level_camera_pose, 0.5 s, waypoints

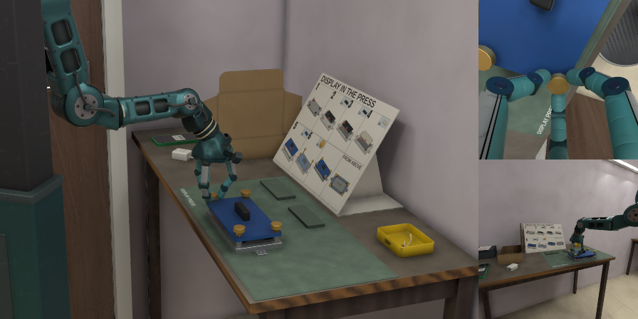R -53 671 1615, 0 100 1, -98 0 -19, 22, tips 0 -19 153, 17 10 153, -17 10 153. Base. Camera 731, 1 34 94, 100 -2 0
R487668654500600501402500481022t500500500i500500500m500500500 B500500500

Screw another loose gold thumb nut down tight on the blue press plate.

R487668654500600501438500579005t500514491i483490488m517490488
